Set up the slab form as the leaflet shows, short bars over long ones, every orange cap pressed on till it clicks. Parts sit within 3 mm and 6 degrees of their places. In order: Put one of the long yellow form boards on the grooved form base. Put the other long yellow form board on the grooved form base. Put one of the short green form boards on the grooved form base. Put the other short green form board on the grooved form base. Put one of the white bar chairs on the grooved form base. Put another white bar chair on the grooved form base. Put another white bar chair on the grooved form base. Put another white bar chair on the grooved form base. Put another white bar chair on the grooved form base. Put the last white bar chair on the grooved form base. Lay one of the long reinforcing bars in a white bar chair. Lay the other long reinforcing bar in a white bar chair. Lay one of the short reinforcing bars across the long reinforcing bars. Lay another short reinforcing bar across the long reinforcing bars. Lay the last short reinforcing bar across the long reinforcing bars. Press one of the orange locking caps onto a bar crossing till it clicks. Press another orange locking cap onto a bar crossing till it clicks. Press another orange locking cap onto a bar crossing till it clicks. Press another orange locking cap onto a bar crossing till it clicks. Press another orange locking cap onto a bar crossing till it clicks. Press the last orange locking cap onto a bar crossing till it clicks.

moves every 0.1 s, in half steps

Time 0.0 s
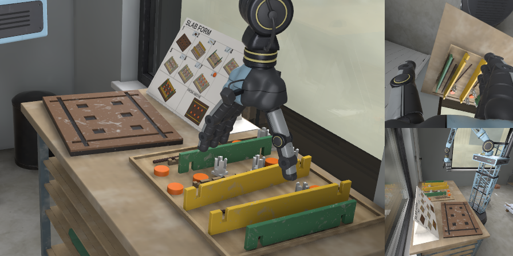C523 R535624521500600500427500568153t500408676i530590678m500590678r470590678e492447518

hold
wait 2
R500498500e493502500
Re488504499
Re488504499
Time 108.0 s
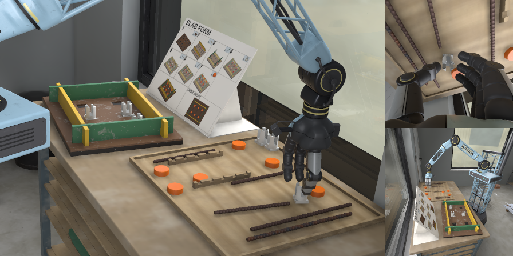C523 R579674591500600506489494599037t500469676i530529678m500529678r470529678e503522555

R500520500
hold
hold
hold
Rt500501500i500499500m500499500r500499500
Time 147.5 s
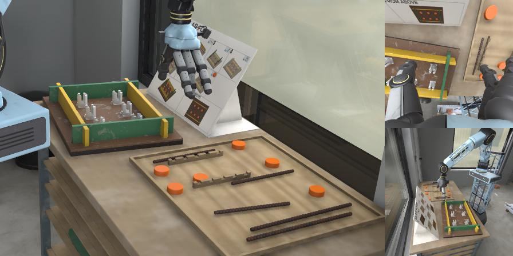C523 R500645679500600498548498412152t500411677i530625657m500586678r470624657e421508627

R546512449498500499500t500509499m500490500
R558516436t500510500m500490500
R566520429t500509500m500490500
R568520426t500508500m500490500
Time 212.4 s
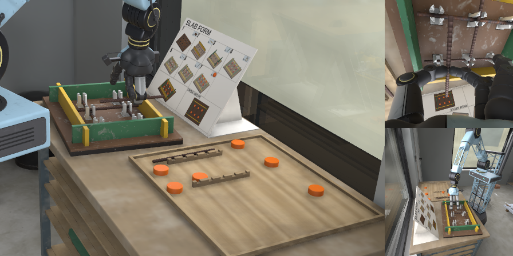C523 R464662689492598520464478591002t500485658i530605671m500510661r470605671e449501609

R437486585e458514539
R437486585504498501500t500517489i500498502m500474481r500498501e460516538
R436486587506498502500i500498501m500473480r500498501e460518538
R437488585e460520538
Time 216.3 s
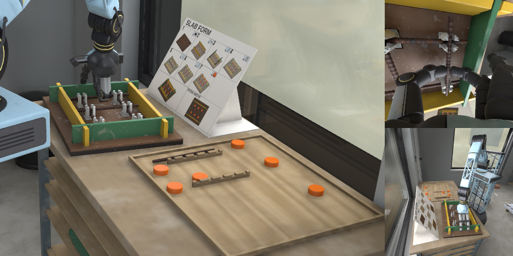C523 R437676727491596526463473589005t500484659i530595676m500512662r470595676e433521633

R506460492500506500500i500515492m500506499r500514492
R517464470497526500500t500498499i500520489r500520489
R527480448496550499500i500519488r500518489
R534492436496564499500i500514489r500513491
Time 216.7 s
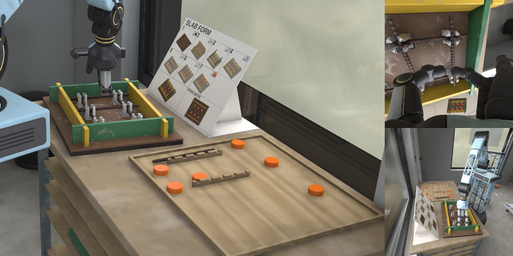C523 R440669720496596526481474595013t500481658i530614666m500517661r470613666e428514629

R538494429496568499500i500510492r500511492
R542496427493568500500i500507494r500508494e429474496
R542496427493568500500r500505496e428482500
R541498429494570501500e436488501
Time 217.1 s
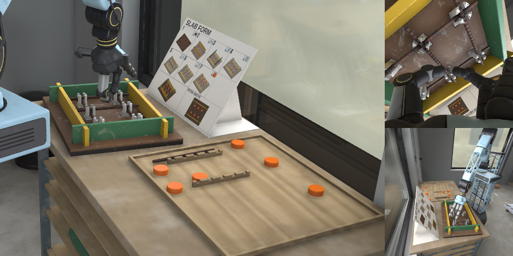C523 R450668705508597522530477593014t500481658i530623658m500517661r470624658e415507627

R541496429494570501500i500501499e442492503
R544496428493568503500e448496504
R544496428493568503500
R544498428495570504500
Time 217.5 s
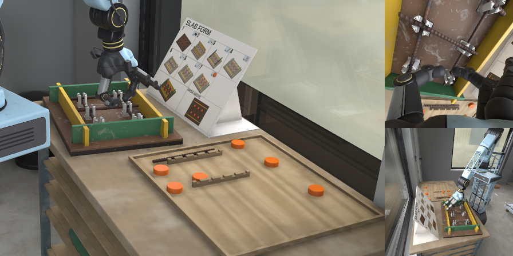C523 R459667689514598513573481566014t500481658i530624657m500517661r470624657e405506627

R542498427495568504500
R542498427495568504500
R544496428498568503500
R544496428498568503500
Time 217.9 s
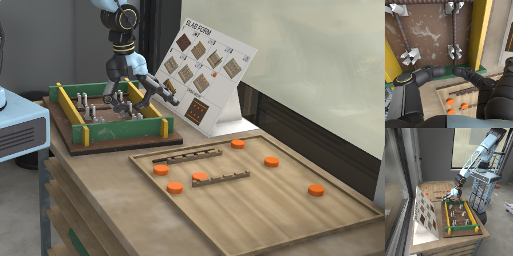C523 R469666673515599503597485520014t500481658i530624657m500517661r470624657e402506628

R546496429497568505500
R544498428498568506500e500512510
R545498427499568504500e507510507
R545496427500568503500e515508506
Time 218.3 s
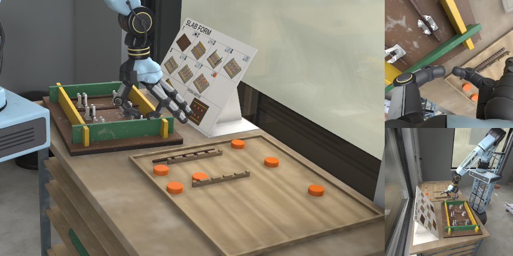C523 R478665658511599496594488469014t500481658i530624657m500517661r470624657e403508629

R545496427500568503500e521508505
R546496429502566504500e527508504
R543498430502566504500
R539508439502558504500
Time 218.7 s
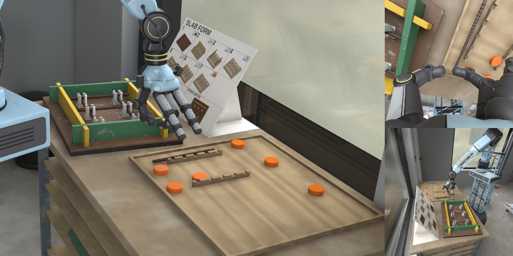C523 R488665642506600494567492426014t500481658i530624657m500517661r470624657e409509630

R531522453500546503500
R517532473499526502500
R505532489
R500520497
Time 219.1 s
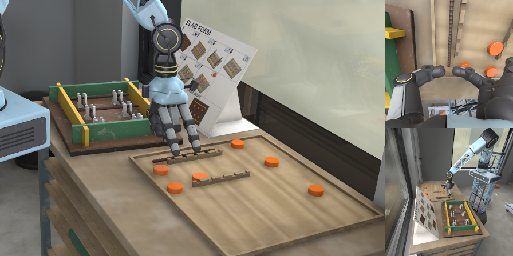C523 R492670635503600494549493413014t500481658i530624657m500517661r470624657e415513632

R501508498
hold
R500500500
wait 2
R491514491501500498500t500499500
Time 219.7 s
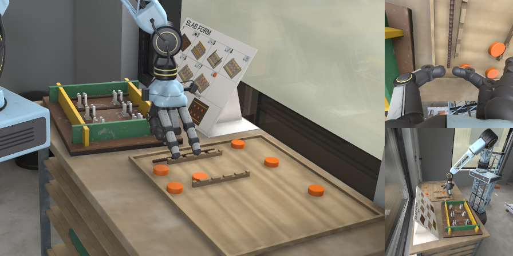C523 R492671635503600493550493414014t500481658i530624657m500517661r470624657e415514633

R484530484
R483538483
R489538487502498501500
R493536493
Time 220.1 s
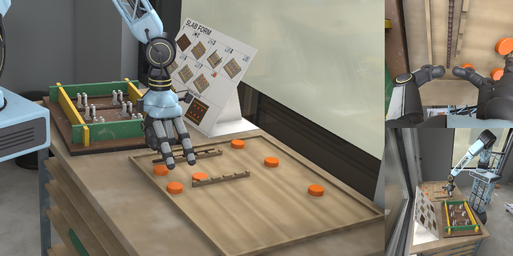C523 R489679632504600494550493414015t500480658i530624657m500517661r470624657e419516633

R498530496e510520510
R498518499e501514508
Re500504503
hold
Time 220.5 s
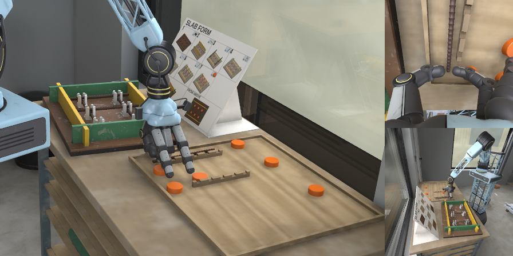C523 R489683631503600494550493414015t500480658i530624657m500517661r470624657e421519634

hold
hold
R500504500
R500508497498500499500
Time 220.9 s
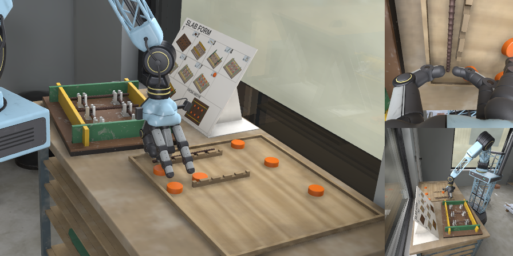C523 R489683631503600494550493414015t500480658i530624657m500517661r470624657e421519635

R498510499
R500508500
R500500500
Rm500501499
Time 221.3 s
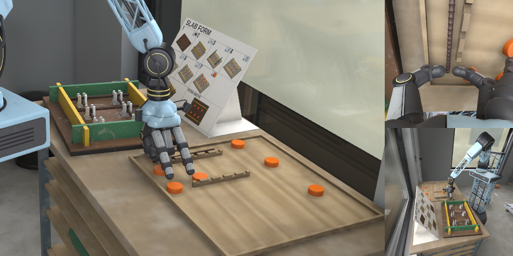C523 R489684631504600494550493414015t500480658i530624657m500518660r470624657e421520635

hold
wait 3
Rm500500501
Rt500503500m500498500
Rt500505500m500495500
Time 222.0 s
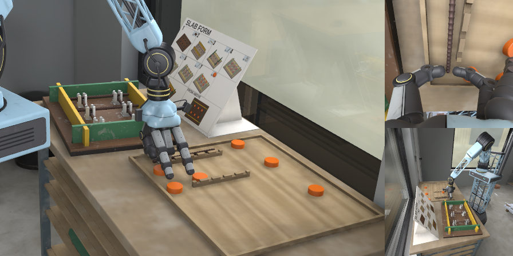C523 R489684631504600494550493414014t500481658i530624657m500517660r470624657e421520635

Rm500495500
Rt500504500m500495500
Rt500503500m500495500
Rt500503500m500495500
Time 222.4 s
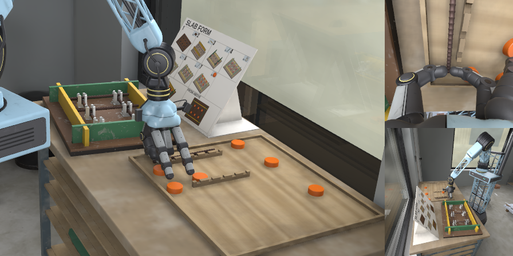C523 R489684631504600494550493414003t500485658i530624657m500512660r470624657e421520635

Rt500504500m500495500
Rt500502498i500500501m500495497r500499500
Rt500510493i500495505m500482488r500497503
Rt500517487i500493506m500471477r500493506
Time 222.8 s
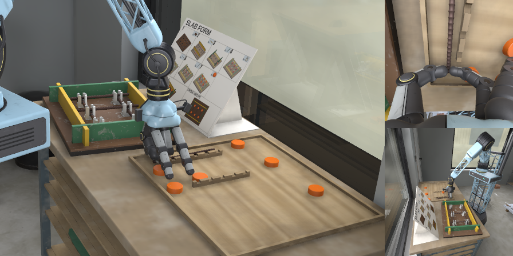C523 R489684631504600494550493414003t500485658i530622659m500511660r470623659e421520635

Rt500520485i500491508m500468474r500492506
Rt500522484i500492507m500467473r500490508
Ri500492506r500493505
Ri500493505m500467474r500497502
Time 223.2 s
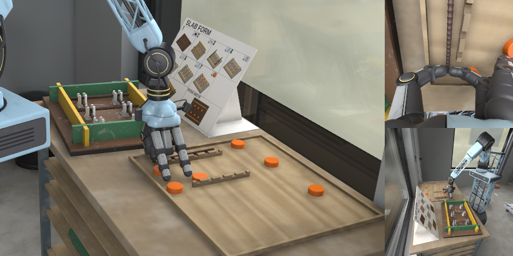C523 R489684631504600494550493414000t500487658i530611668m500504655r470609670e421520635

Rt500524482m500469477r500499501
R500498500t500522485i500499500m500473481r500501499
Ri500501499
R500496500
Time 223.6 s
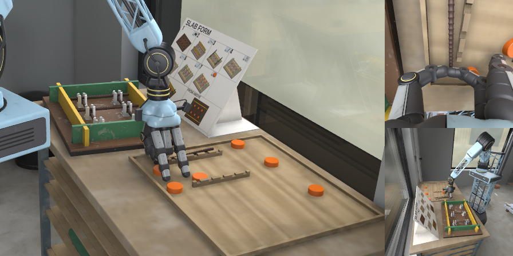C523 R489684631504600494550493414000t500488658i530604673m500505656r470608670e420520635

R500494500m500472480r500497502
R501492498r500495503
R501490498t500522484
R500486500t500519486i500501499m500475483r500494503
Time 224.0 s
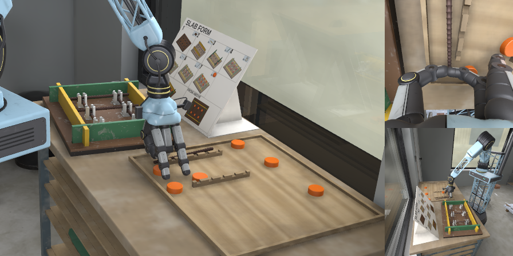C523 R489682631504600494550493414000t500488659i530603673m500505657r470603673e420518635

R500482500t500515488i500498501m500480487r500491504
R500482500t500511491i500497502m500485491r500491504
R500484500t500508494i500499501m500491495r500491504
R498486499t500504495m500497498r500491504
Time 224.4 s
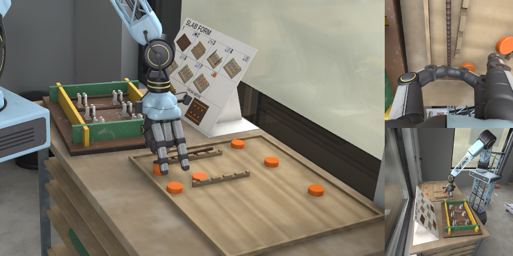C523 R489678631504600494550493414000t500487659i530598676m500505656r470593678e418516633

R500490500t500500498m500503502r500491504
R500494500t500499498i500508495m500504502r500500499
Ri500512493r500510495
R500498500i500512492r500516492
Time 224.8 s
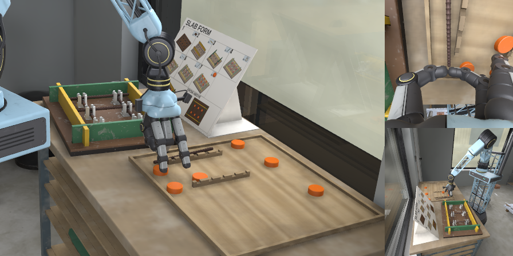C523 R489677631504600494550493414000t500486657i530606671m500508658r470594677e417515633

Rt500507495i500508494m500491494r500517492
Rt500515490i500504497m500478484r500510495
R503502500502492501500t500513491i500503498m500481486r500505497
R504506498504474501500t500503497i500506496m500494495r500508494
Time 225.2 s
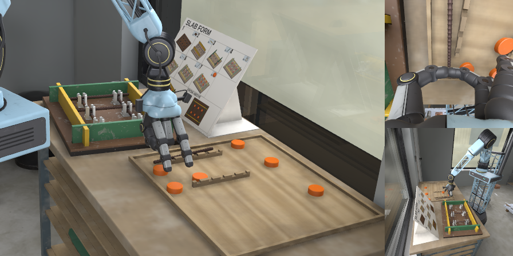C523 R489678631504600495555493417000t500489655i530613667m500506656r470607670e418515632

R508510496506460502500t500491501i500510492m500510502r500515489
R508512496505456503500t500487503i500511491m500517504r500515489
R504516498505464503500t500488503r500511492
R500522500503482502500t500493502m500509503r500506495
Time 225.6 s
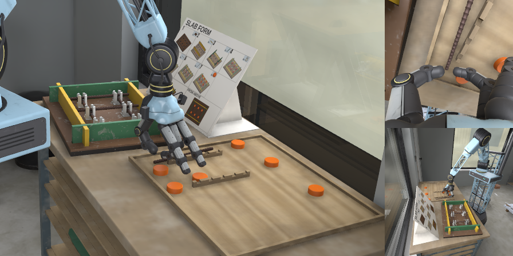C523 R490681631502600498576497435020t500477657i530624658m500520659r470623658e429512627

R501520498t500498501m500502501
R500510500500500500500t500501501
Rm500498500
Rt500502500
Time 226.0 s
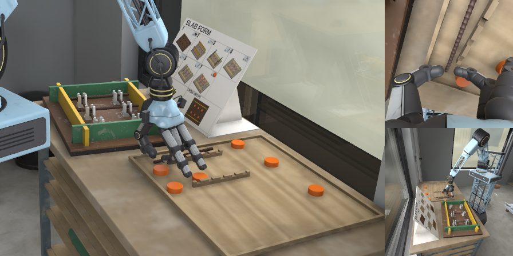C523 R490683630502600498576497435019t500478658i530624657m500520660r470625657e431513628

R500500500
Rm500499500
R500504500t500501500m500499500e494506508
R500506500t500501500e496510509
R499510502e501508506
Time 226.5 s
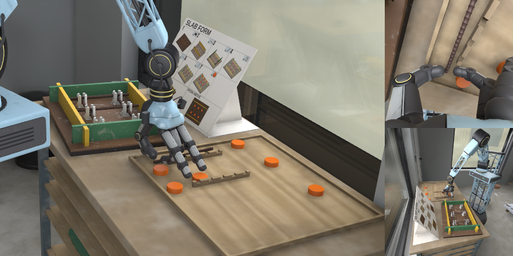C523 R490684631502600498576497435018t500478658i530624657m500519660r470625657e431514629

R500510500t500502500m500499500e503508502
R500508500e503506502
R500506500e504504501
R500504500e504502501
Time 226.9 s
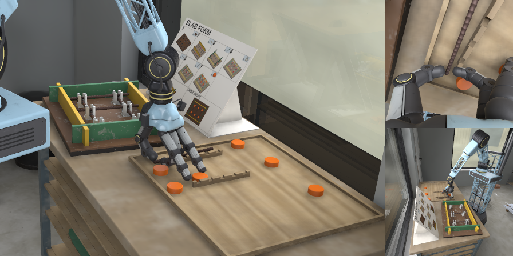C523 R490685631502600499576497435015t500480658i530624657m500518660r470625657e431515629

Re502502501
hold
hold
hold
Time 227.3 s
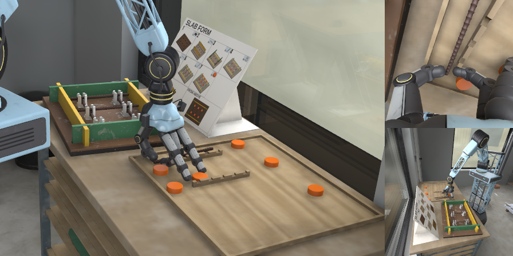C523 R490686631502600499576498435015t500480658i530624657m500518660r470625657e432515629

hold
Rt500501500m500499500
Rt500504500m500496500
Rm500496500
Rt500504500m500496500
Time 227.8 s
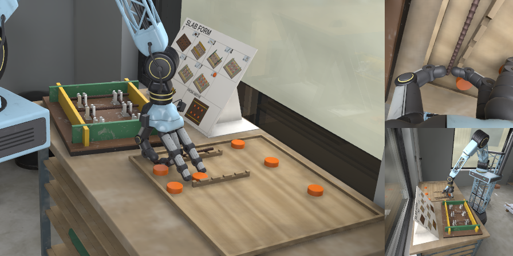C523 R490686631502600499576497435009t500483658i530624657m500515660r470625657e432515629

Rt500504500m500495500
hold
Rt500501499m500496498r500499501
Ri500498501r500496503
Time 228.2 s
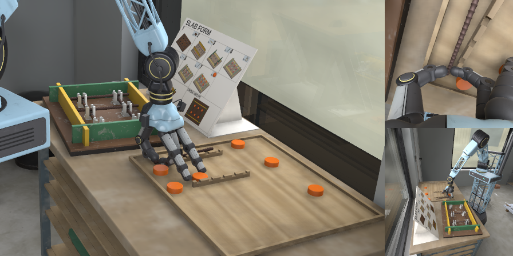C523 R490686631502600498576497435005t500485658i530624657m500513660r470625657e432515629

Rt500503498i500497502m500495497r500495504
Ri500497503r500495504
Ri500496503
hold
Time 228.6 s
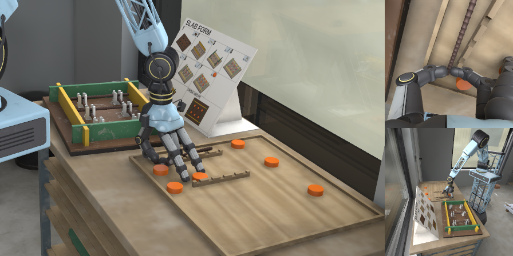C523 R490686631502600498576497435004t500485657i530619661m500512659r470619661e432515629

Ri500496503m500494497r500498502
Rt500504498i500498502m500493497r500497502
R500496500498508499500
R500492500497516498500i500497502m500492497r500497502
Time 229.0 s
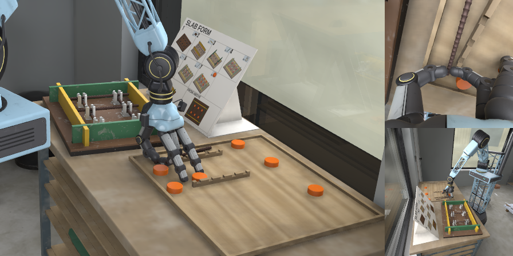C523 R490685631503600498573496432003t500485657i530617663m500512660r470616664e430516630

R497490500497520498500t500505498i500497502m500492496r500498502
R498490499497520498500t500506497m500491495
R498490499497520498500
R497490498496518499500t500507497i500498501m500489494r500498501
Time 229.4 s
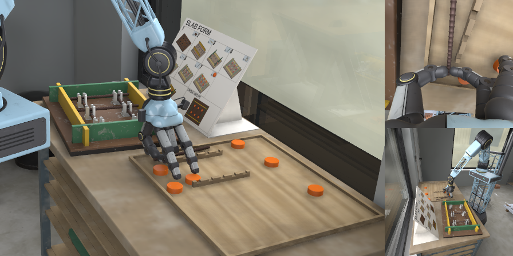C523 R490683631504600495562493422002t500486657i530615665m500511660r470615665e424517632

R489494492497512500500
R479496485500508500500t500507496i500498501m500488493r500498501
R469498478t500508496i500499501m500487492r500498501
R463498473
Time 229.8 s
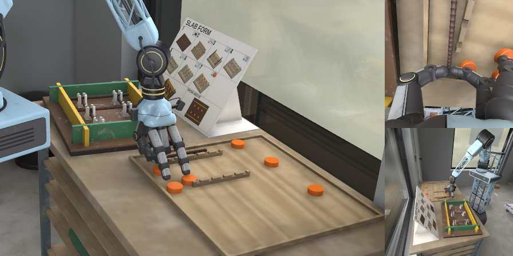C523 R485682627504600494558493419002t500487658i530613666m500512660r470612667e421515632

R461500472t500508495i500498502m500485491r500498501
R459500471
R461500472t500509495i500497502m500484490r500499501
R461500475t500510494i500497502m500483489r500499501
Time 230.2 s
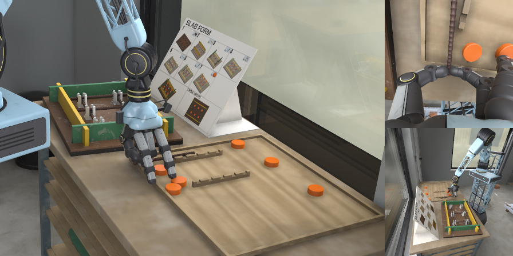C523 R476682621504600494558493419002t500487658i530611667m500512660r470610667e421510628

R473504483
R484508491i500497502m500482488r500498502
R495506497
R500502497t500511493i500497501m500480487r500498502
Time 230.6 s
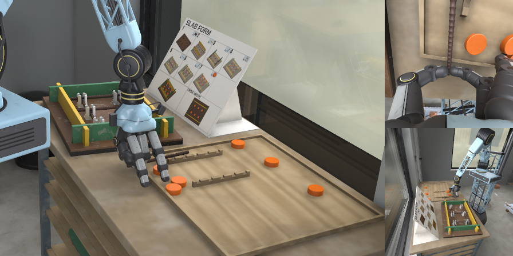C523 R473683619504600494558493419002t500487658i530609669m500511660r470609669e422509627

hold
hold
Rt500509494i500500501m500484490r500500499
Rt500503498i500500501m500494497r500501499
Rt500499500i500499500m500500501r500501499
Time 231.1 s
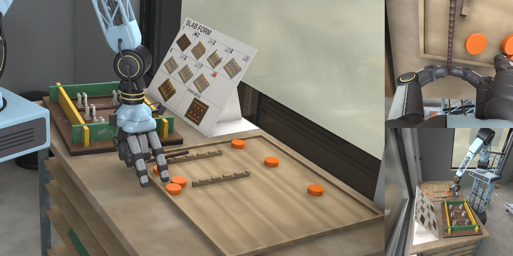C523 R473683619504600494558493419002t500487657i530607670m500511660r470608670e422509627

Ri500499500m500501500r500501500
Rt500499500
Rt500499500m500502500
Rt500496500m500504500
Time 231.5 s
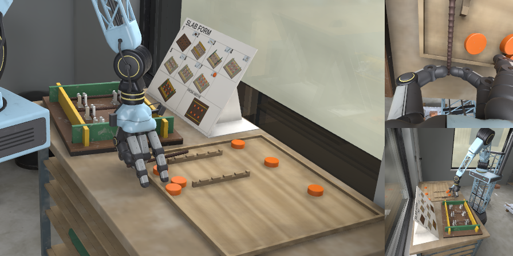C523 R473683619504600494558493419004t500485657i530606670m500513660r470609669e422509627

Rt500493500i500507496m500507500r500505497
Ri500512492m500507500r500510493
Rt500497500i500513491m500503500r500510493
Ri500511492r500507494
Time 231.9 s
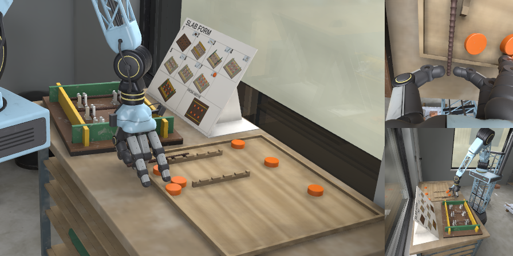C523 R473683619504600494558493419017t500479657i530617664m500520660r470617664e422509627

Ri500507494m500499500r500506495
Ri500504496m500499500r500506495
R500498500
R500494500r500502498
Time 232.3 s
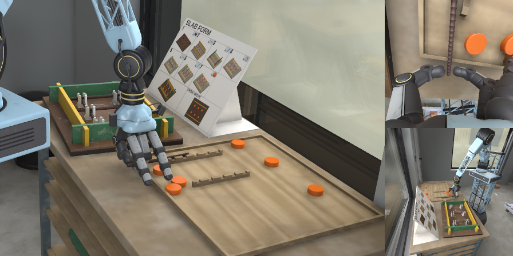C523 R473683619504600494558493419016t500479657i530623658m500519660r470624658e422509627

R502482501e481492499
R508472503e471490499
R524478515498500499500r500503498e473502507
R542490527497500498500
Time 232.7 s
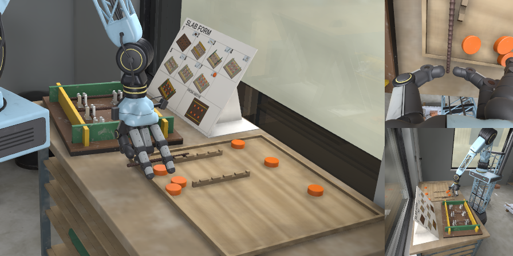C523 R475679620504600494558493419016t500479657i530624657m500519660r470623659e418508627

R553498533495500497500r500502498
R553500533
R542502527497500498500
R532502520
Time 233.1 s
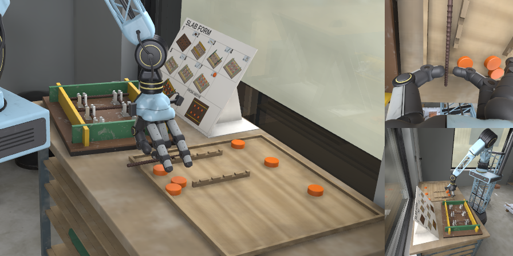C523 R486679627506599491558490419016t500479657i530624657m500519660r470625656e416514632

R516502512
R507500505501500498500
hold
hold
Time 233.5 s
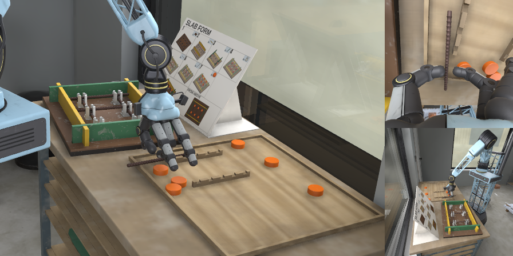C523 R488679629506599491558489419016t500479657i530624657m500519660r470625657e417516633

hold
hold
R500512500497500498500
R500524500493502495500
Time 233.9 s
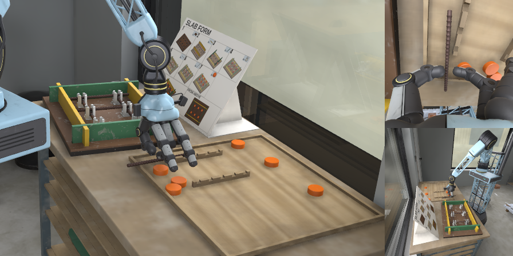C523 R488681629507599490558487419016t500479657i530624657m500519660r470625657e416517634

R499528502
R500522500
R501512498
R500506500
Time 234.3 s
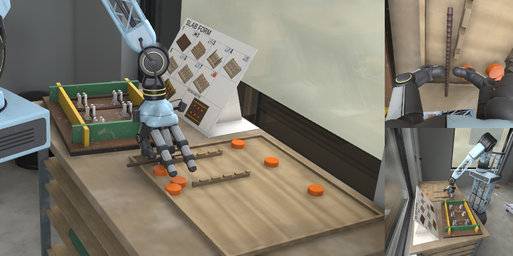C523 R488684629508599488557486419015t500480657i530624657m500518660r470625657e416521637

R500504500498500499500t500500501
hold
Rt500499501
hold
